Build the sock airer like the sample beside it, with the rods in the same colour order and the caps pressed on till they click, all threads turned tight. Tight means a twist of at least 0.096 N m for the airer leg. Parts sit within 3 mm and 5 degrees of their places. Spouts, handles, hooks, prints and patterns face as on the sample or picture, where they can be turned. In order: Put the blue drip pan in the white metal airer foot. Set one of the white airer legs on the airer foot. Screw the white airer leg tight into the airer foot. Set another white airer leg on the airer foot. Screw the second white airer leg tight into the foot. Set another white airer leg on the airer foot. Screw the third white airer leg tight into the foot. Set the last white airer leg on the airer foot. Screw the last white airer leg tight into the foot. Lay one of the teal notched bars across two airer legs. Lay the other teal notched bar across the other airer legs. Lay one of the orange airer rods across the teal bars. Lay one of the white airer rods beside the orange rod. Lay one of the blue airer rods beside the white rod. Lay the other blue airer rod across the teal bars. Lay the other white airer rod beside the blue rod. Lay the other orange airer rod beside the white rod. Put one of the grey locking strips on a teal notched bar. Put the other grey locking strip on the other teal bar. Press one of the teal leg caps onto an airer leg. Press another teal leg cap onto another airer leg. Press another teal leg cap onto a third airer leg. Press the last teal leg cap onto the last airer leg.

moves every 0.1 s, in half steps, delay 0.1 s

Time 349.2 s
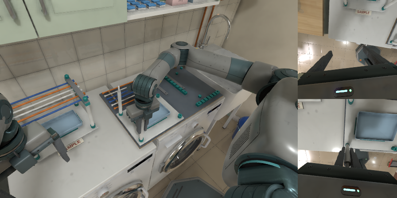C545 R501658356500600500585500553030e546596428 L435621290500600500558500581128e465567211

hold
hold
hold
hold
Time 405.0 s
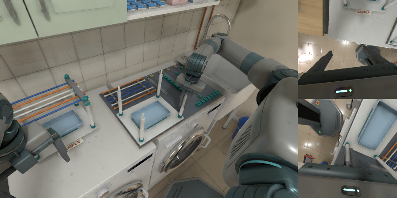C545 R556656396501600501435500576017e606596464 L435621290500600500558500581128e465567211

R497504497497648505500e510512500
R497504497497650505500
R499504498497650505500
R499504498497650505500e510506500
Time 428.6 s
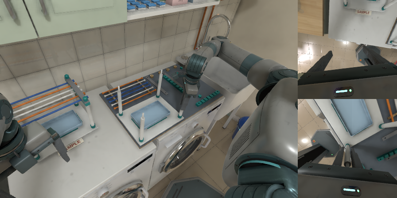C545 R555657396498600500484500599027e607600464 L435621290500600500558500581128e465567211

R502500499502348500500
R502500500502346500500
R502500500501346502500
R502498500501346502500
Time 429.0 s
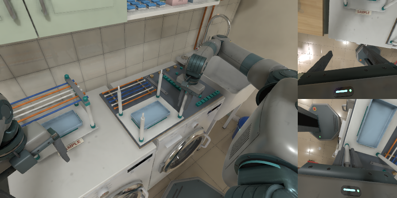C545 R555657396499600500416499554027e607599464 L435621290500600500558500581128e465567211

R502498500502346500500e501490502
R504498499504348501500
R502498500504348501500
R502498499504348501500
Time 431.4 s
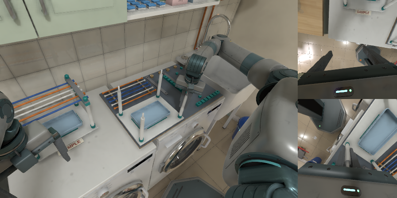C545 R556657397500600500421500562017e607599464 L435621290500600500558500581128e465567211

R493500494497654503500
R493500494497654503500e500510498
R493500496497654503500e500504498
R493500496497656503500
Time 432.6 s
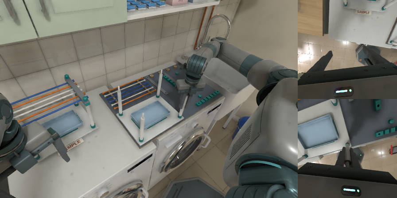C545 R556657396500600500600500509017e606602463 L435621290500600500558500581128e465567211

hold
hold
hold
R502500500500500500500
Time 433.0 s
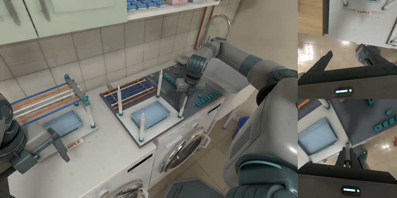C545 R556657396500600500600500502017e606602463 L435621290500600500558500581128e465567211

hold
hold
hold
R502498500
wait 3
R502498500500494502510
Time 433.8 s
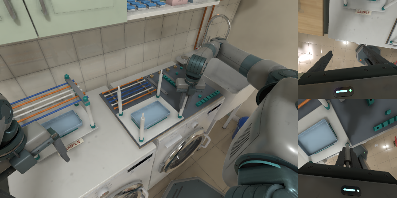C545 R556657396500600500600500502017e606602463 L435621290500600500558500581128e465567211

R500500500499458504500
R498500500499414504500
R498500500500378502500
R498498500501358502500e502496500
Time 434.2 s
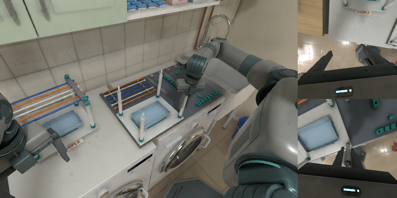C545 R556658396499600500596501528027e607602463 L435621290500600500558500581128e465567211

R500498500501350502500
R502498500501348502500
R502500500502348500500e501490502
R502500500504348501500
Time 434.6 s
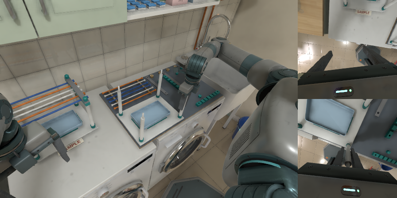C545 R555657396498600499547502588027e607602463 L435621290500600500558500581128e465567211

R502500500504346501500
R502498499504346501500
R502498499502346500500e501494502
R502498500502348500500
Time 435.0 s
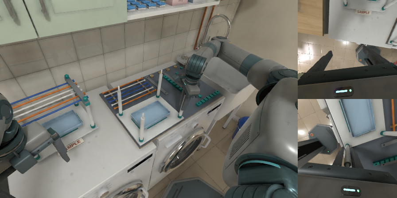C545 R555658396498600500466500594027e607600463 L435621290500600500558500581128e465567211

R502498500502348500500
R504500501502358500500e503490503
R504500499501428502500
R504500499500516500487
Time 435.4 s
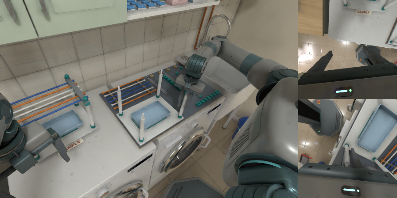C545 R555658396498600500409499541027e607599464 L435621290500600500558500581128e465567211

R502498499498590500500
R498498501498626500500
R500498502498640501500
R500498500498644501495e502502499
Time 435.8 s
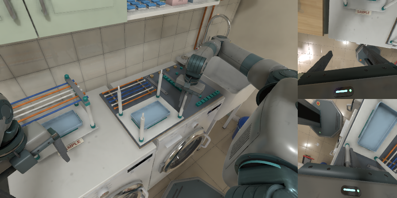C545 R556658396499600499432500574018e607600464 L435621290500600500558500581128e465567211

R500498500498646501500
R500498498498646501500
R500498498498646501500
R500498498498646501500
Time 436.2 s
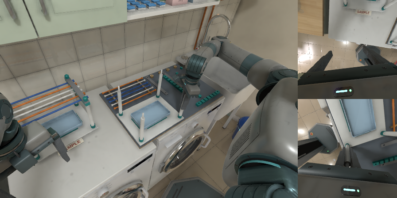C545 R555658396499600500504500600018e607601463 L435621290500600500558500581128e465567211

R503498497496646501500e502506499
R503498495494642501500
R504498493494608501500
hold
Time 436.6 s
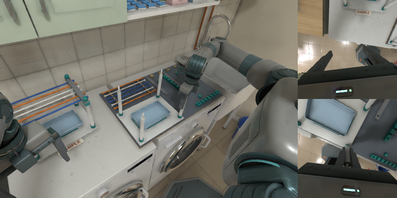C545 R555658397498600502573500568018e606602463 L435621290500600500558500581128e465567211

hold
hold
hold
hold
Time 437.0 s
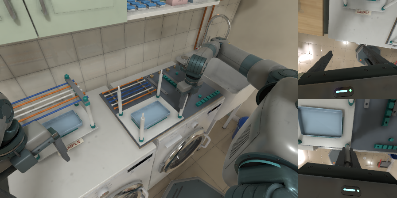C545 R556658397499600501584500554017e606602463 L435621290500600500558500581128e465567211

R502498499500500500500
hold
hold
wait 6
R502498499500500500513
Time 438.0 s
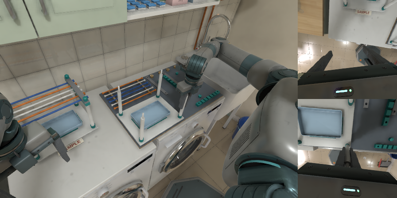C545 R556658397499600501584500554017e606602463 L435621290500600500558500581128e465567211

hold
hold
hold
hold
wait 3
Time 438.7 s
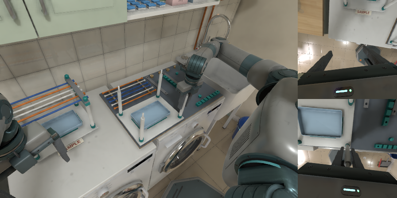C545 R556658397499600501584500554030e606602463 L435621290500600500558500581128e465567211

R504500501495502503500
hold
hold
hold
hold
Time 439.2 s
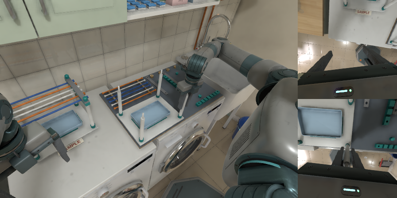C545 R556658397498600499585502553030e609602464 L435621290500600500558500581128e465567211

hold
R494500507
R487500517
R476498537500498500500
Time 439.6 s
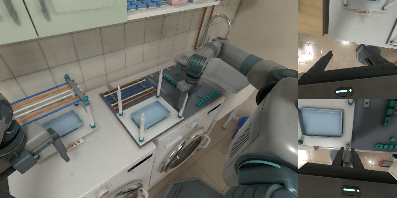C545 R555658398498600499585502553030e609602464 L435621290500600500558500581128e465567211

R471494559500494500500
R484486572499482498500
R505478580499466498500
R542478580497446497500
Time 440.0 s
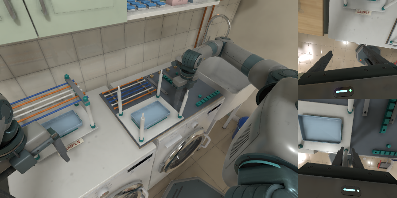C545 R552656408499600498580501559030e615600465 L435621290500600500558500581128e465567211

R572486577498428500503
R600504572498416501500
R618520566500408502500
R629530563501404502500
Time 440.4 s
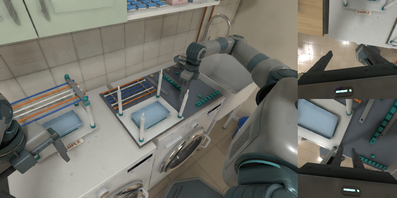C545 R564656420500600497549502587033e637598465 L435621290500600500558500581128e465567211

R632536559501402502500
R632538557501402502500
R632540557500402502503
R633540555500402502500
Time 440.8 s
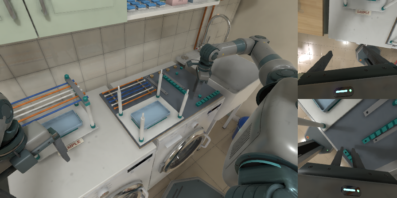C545 R585662429500600497499503600035e665594459 L435621290500600500558500581128e465567211

R629542553502404500500
R619542542504412501500
R601542533506424501500
R571538520504446501500
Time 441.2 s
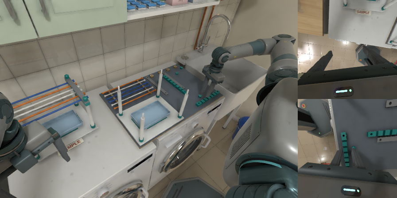C545 R604669437500600499452501588036e687586448 L435621290500600500558500581128e465567211

R543534511504466501500
hold
R508512500
hold
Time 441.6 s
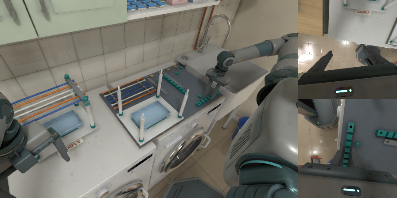C545 R609674438500600500440500580036e691584445 L435621290500600500558500581128e465567211

R502500499
hold
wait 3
R498498500
hold
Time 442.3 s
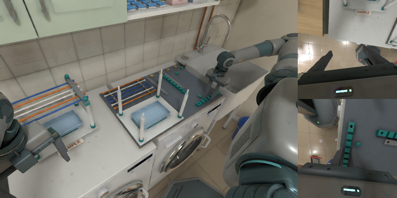C545 R609674438500600500439500580036e691584445 L435621290500600500558500581128e465567211

hold
hold
hold
R499506498
R497514495500500500497
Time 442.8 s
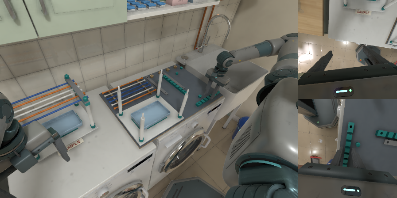C545 R609674438500600500439500580036e691584446 L435621290500600500558500581128e465567211

R497530495
R497540497
R499540498
R499532498
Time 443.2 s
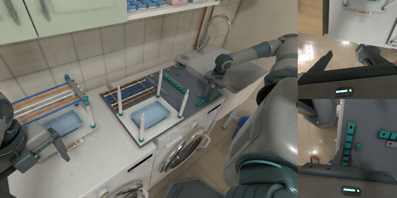C545 R608679438500600500440500580033e688586447 L435621290500600500558500581128e465567211

R500520498
hold
hold
hold
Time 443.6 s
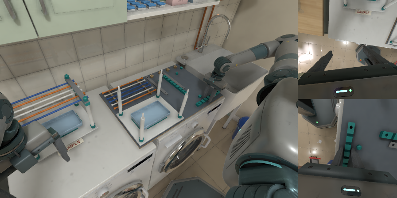C545 R608681438500600500439500580033e688586448 L435621290500600500558500581128e465567211

R500504498500500500485
hold
hold
hold
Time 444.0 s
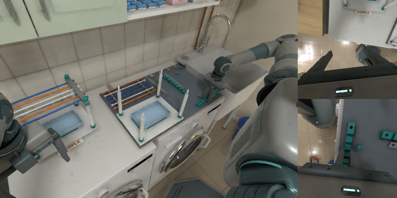C545 R608681438500600500439500580022e688586448 L435621290500600500558500581128e465567211

hold
R500504498500500500495
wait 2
R500492498
R499476498
R491446496498496500500
R480416491496488499500
R459394482494476499500
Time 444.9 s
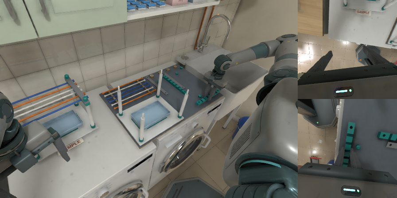C545 R606675437500600499438501578022e688586448 L435621290500600500558500581128e465567211

R441384471492464498500
R425380463490454500500
R416382455490450500500e400518556 Le500500500
R414384448491446502500
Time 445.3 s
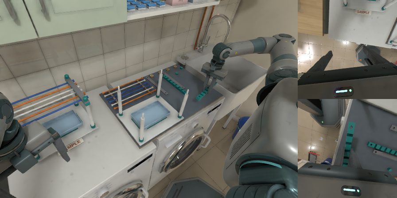C545 R596657433501600495423504564022e678588453 L435621290500600500558500581128e465567211

R413384443493446502500
R413386437495446503500
R411392435497448503500
R408400432499448504500
